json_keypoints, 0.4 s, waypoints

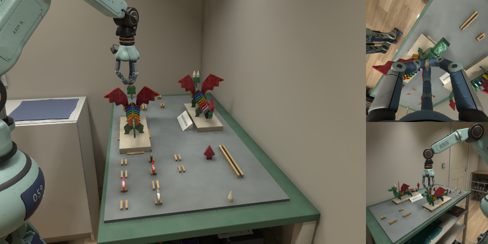R 338 458 198, -2 2 -100, 97 24 -2, 9, tips 0 -12 146, 12 7 146, -9 6 146. Base. Camera 425 -735 514, 11 91 -39, 99 -11 1
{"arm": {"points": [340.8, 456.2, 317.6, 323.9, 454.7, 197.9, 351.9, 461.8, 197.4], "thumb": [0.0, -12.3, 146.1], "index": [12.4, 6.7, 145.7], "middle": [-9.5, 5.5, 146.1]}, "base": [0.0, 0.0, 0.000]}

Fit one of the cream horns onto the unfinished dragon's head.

{"arm": {"points": [341.3, 454.9, 304.5, 328.4, 454.9, 184.7, 347.8, 459.7, 184.3], "thumb": [0.0, -4.8, 142.6], "index": [2.3, 1.5, 140.0], "middle": [0.3, 0.4, 140.4]}, "base": [-0.1, 0.0, 0.000]}
